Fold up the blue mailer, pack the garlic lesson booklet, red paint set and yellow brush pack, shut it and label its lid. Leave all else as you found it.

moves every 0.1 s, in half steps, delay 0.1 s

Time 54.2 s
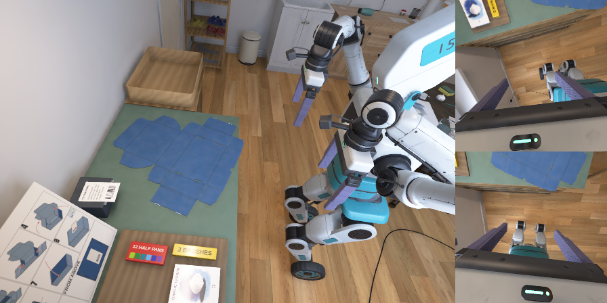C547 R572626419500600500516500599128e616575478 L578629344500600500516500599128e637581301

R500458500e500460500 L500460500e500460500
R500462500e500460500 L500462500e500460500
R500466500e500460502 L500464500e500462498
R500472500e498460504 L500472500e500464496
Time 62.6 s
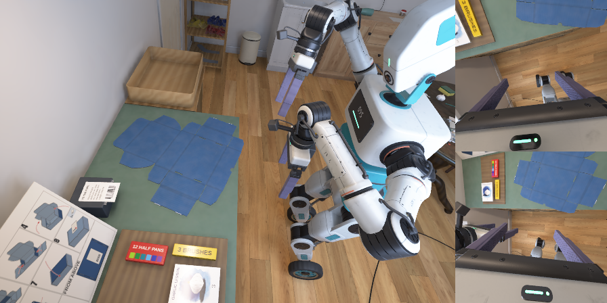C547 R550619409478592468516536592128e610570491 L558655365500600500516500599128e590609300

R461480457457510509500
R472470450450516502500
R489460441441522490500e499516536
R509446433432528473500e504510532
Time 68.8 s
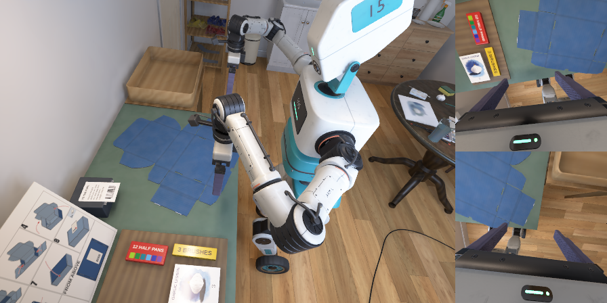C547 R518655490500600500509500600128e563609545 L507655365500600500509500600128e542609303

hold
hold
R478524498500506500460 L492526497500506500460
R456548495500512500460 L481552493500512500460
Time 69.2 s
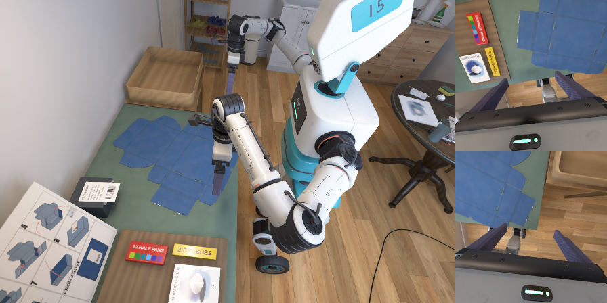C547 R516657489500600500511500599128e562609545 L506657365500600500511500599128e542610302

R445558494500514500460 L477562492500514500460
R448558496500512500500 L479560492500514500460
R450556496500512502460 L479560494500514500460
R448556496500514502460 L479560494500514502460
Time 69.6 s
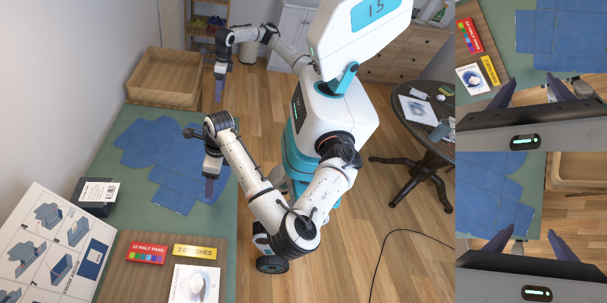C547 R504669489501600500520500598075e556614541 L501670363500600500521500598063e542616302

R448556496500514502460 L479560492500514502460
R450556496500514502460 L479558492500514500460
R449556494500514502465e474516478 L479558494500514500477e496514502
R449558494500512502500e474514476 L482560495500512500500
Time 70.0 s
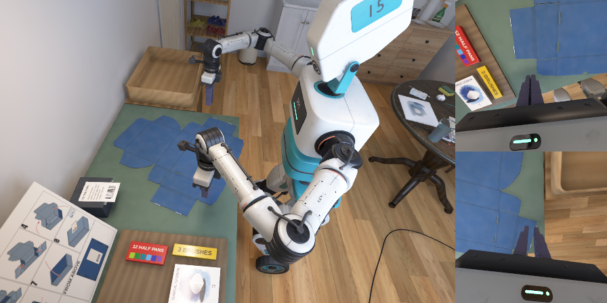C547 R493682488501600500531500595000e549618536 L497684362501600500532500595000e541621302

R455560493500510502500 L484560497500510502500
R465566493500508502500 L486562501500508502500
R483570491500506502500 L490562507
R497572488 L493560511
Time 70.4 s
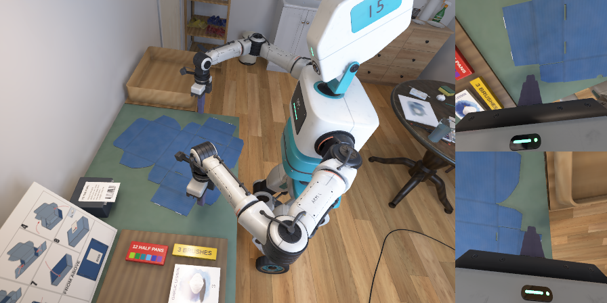C547 R485696486501600500537499593000e544624532 L493697362500600500537500593000e539625303

R503558486 L495550512
R507540483 L495538514
R505520490 L495520510
L498506504
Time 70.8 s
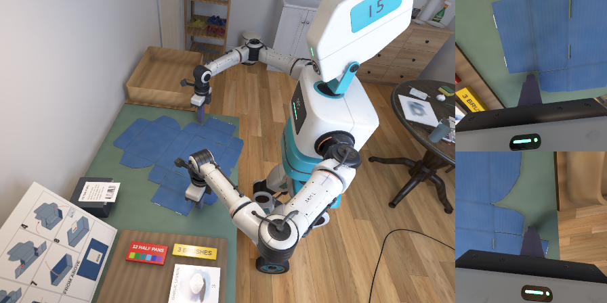C547 R486705483500600501537499593000e544628531 L493705364500600500537500593000e537629305

hold
hold
R507502485 L495502512
R506500477 L492500525500498500500
R483500485498490500500 L504500526502490500500
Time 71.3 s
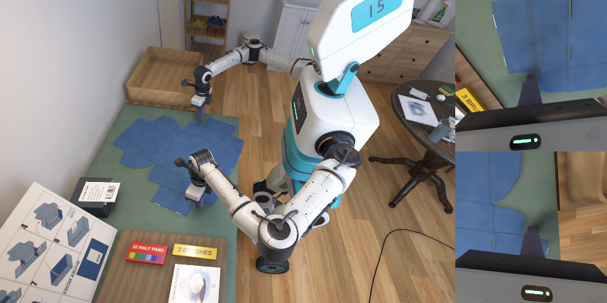C547 R487705482500600501537499593000e543629530 L492705366500600500537500593000e536629307

R454500502498480500500 L522500522502482500500
R438500507500478500500e473498464 L530500520500478500500
R436500505500476500500e471496458 L530500522500476500500e498494502
R436500503500476502500e473500456 L528500526500476500500
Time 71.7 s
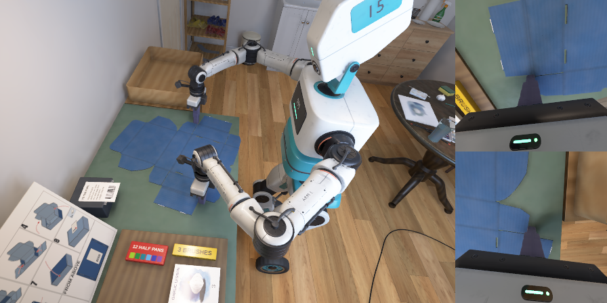C547 R477705482500600500524500597000e538629523 L496705370500600500524500597000e535629307

R442498502500478502500e477502458 L528500524502478500500
R460496503500486502500e482500469 L521494510502486500500
R487486507 L512488497
R523478510 L508488493
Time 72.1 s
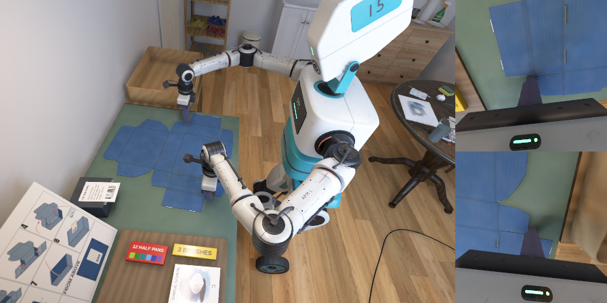C547 R467705483500600500511500599000e534628517 L501705374500600500511500599000e536629307

R559476508 L508492495
R582488500 L508496495
R594496493 L506496496
R598500491e542492553 L506496496
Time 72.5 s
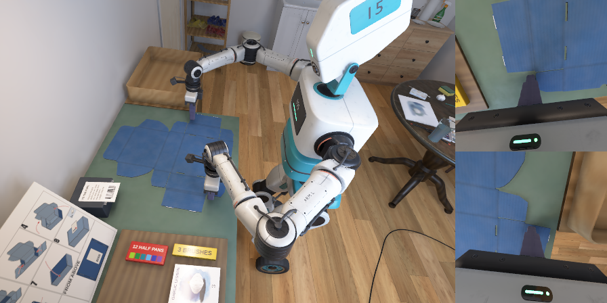C547 R481701483499600500511500599000e543627530 L503703373500600500511500599000e537628305

R600502490 L508496495
R600502492 L510496495
R602504492 L508496495
R600502490 L506496498
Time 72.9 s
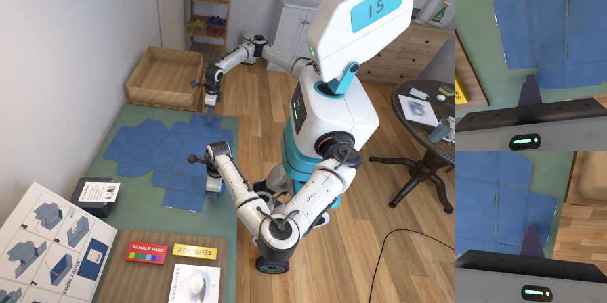C547 R502701481498600500511500599000e552626539 L505702372500600500511500599000e538627304

R594502491 L508496497
R558502496e519498515
R520502498e504492504
Re498496498
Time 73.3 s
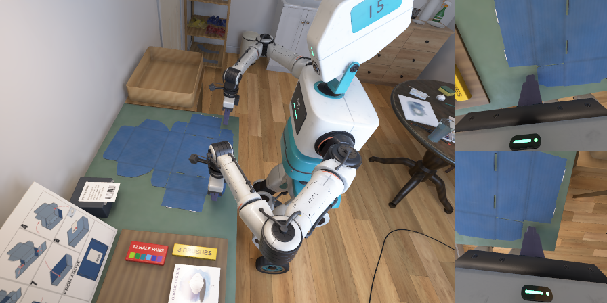C547 R518701479499600500512500599000e557626543 L506701371500600500511500599000e539627304

R500500500
hold
hold
hold
R505516492500502500500 L498516502500504500500
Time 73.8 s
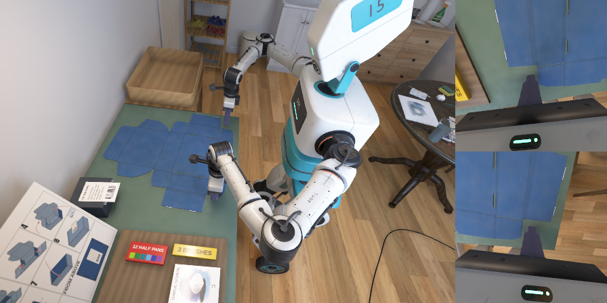C547 R518701479500600500512500599000e557626543 L506702371500600500511500599000e539627304

R513528483500504500500 L498530506500506500500
R509522481 L501522518
R503508484 L504502526502500500500
L504478522514500499500
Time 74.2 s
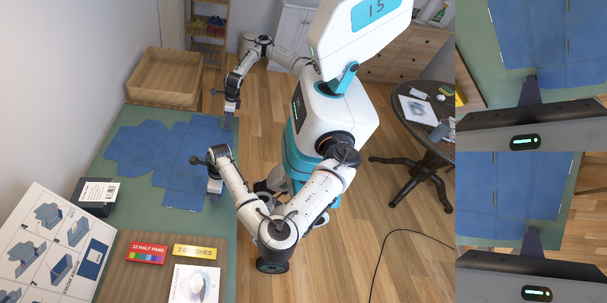C547 R520705476500600500513500599000e555628541 L506705374500600500514500599000e536629306

L501456514526500496500
R500500494498500500500 L502442524536500495500
L503442534538500497500
L506452554536502497500
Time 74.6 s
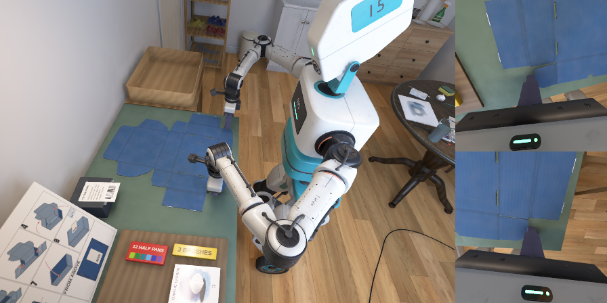C547 R520705476500600501514499599000e555628541 L506696377503598519513481597000e544627299

L509466569534502495500
L512494583528500496500e485510513
L510516583518500497500e473510520
L510526577510500499500
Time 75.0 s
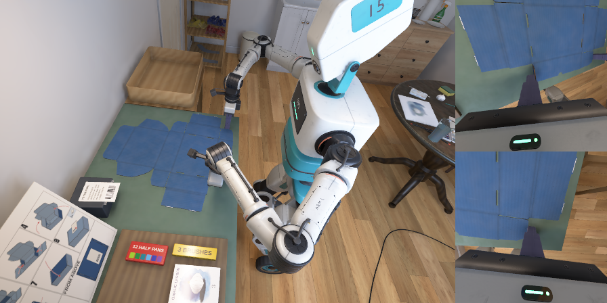C547 R520705476500600501514499599000e554628541 L508691392505592539512460591000e541629301

L510536571
R500500496 L509548560
R497496492498500500500 L506554546
R497478490486500501500 L504534526
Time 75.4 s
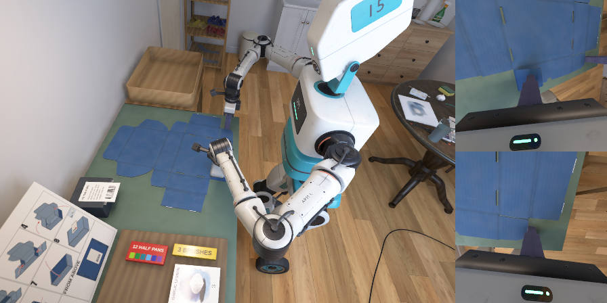C547 R520705475500600500514500599000e554628541 L510700407506591542512458590000e534634310

R497456488472500504500 L501512508
R498444476464500505500
R495444464464500505500
R494454444464500505500
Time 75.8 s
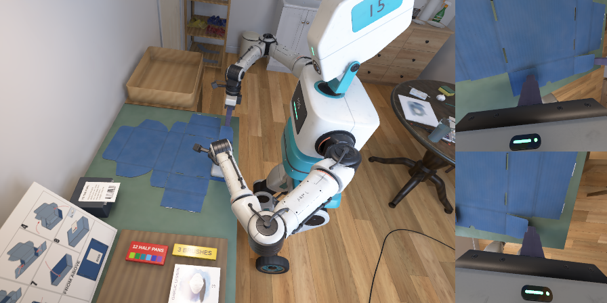C547 R519696472497598481514519597000e564626548 L511702408505591541512458590000e533635310

R490468429466500505500
R490494421474500502500e479508486
R490514419482500501500e462508475
R490528423e451516466
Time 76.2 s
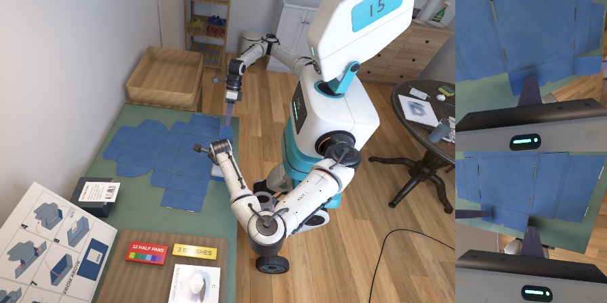C547 R517691457495592461513540591000e560628545 L511702408505591542512458590000e533634310

R491536431
R492548442
R492554454
R496536474
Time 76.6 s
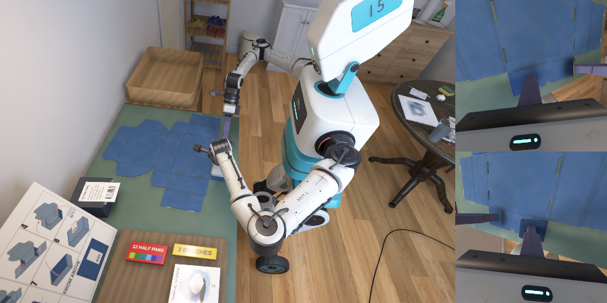C547 R515700442494591459513542590000e550634537 L511702408505591542512458590000e533635310

R500510496 L502504500
R501488512506500500500 L499488486492500501500
R504470528514500499500 L498470470484500501500
R505456538518498499500 L495456462482500501500
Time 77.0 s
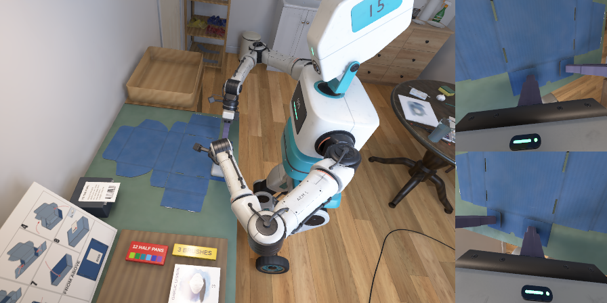C547 R515701442494592462513538591000e550631537 L510701406505592538512462592000e533632310

R505456542518500497500 L495456460482500501500
R506466546518500497500 L494466452482500501500
R506476554518500497500e509468509 L494476444482500501500e507472489
R507480560520500496500 L494480442482500501500e509474487
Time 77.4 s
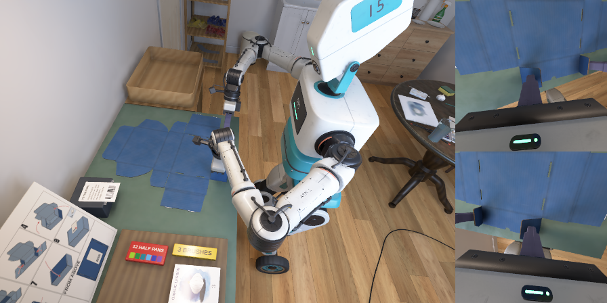C547 R516692452496597475513526596000e551624538 L509692397503597525513474596000e534626309

R500482558518500499500 L486482445482500503500e508480493
R463494545515500507500 L451496466487500509500e494488506
R420508532511502515500 L413510489493498517500
R400514526509504517500 L396514500496496520500
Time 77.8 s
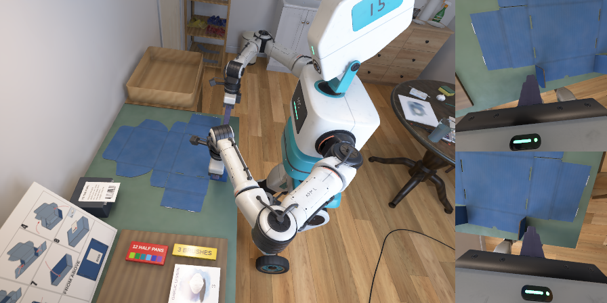C547 R512690463493599486513515598000e551622538 L501690387498599515513485598000e533623310

R400514526507504517500 L396512500498496520500
R400514526508504519500 L398512500498498520500
R398514526508504521500e480502479 L396514500498498522500e478502528
R398514526508502521500e480504479 L396514500498496522500
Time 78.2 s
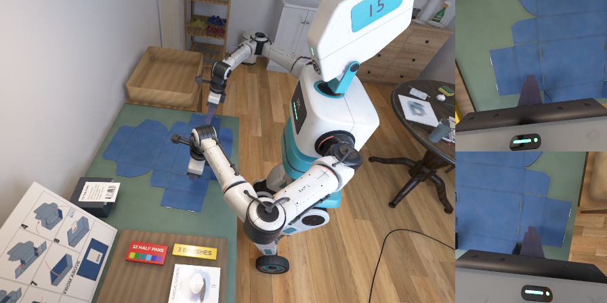C547 R490693469481598493514510598000e547623534 L479693388483598513513489599000e528625316

R398512526508502519500e478506476 L396512500498496522500
R400512526508504519500e476508474 L396512502498496522500
R398512526508504521500e478508474 L394514500496496522500
R400512526508504521500 L396512500496498522500
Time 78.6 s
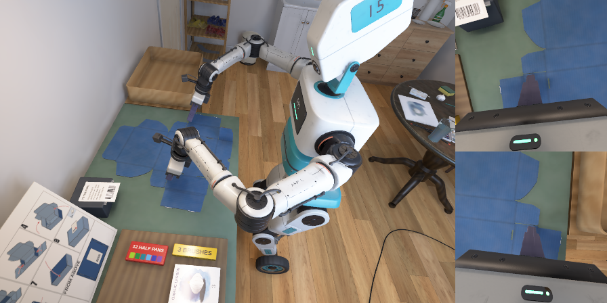C547 R468695475467595499516506599000e542624528 L456696388468594510511493599000e523626324

R400512526510502521500 L398514502498498522500
R398510524508502521500 L396510502498496522500
R400512524508504521500 L396510500498496522500
R400512526508504521500e474514452 L396512500498496522500e480518558
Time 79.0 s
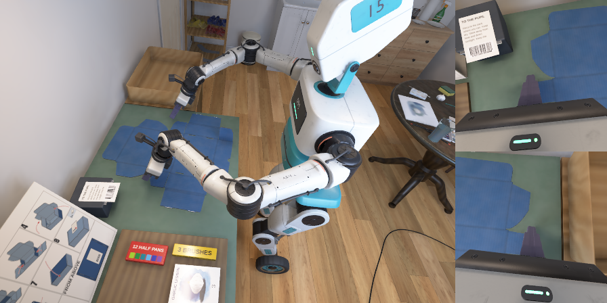C547 R446698481454589506517503598000e536628520 L433698388455589507510498599000e519630335

R406510523508502519500 L404512499498498520500e483514562
R441504515 L440506501499498514500
R480502504502500506500
L498498502500500504500
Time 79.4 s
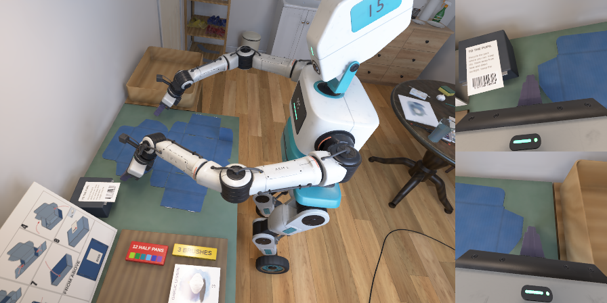C547 R430700486446584510519500598000e532630513 L417700388445583505508500600000e516632343

hold
R498504498 L498504502
R498516494 L496516504
R495526488 L497526510
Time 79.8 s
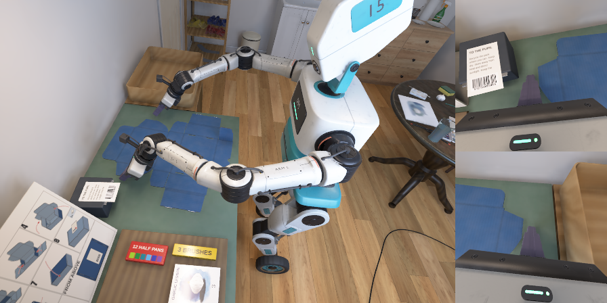C547 R430700485445583511519500598000e532631512 L417701388444583505508500600000e516633344

R495520484 L500520520
R497506486 L502504528502500500500
R499500490 L502484522514500499500
L501466510528500498500
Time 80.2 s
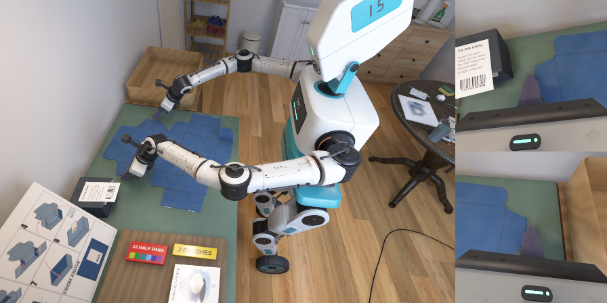C547 R429704483445583511519499598000e531632510 L417703392444583505508499600000e516635346

L503454516536502497500
L504452526536502497500
L506460546536502497500
L509472565534502499500
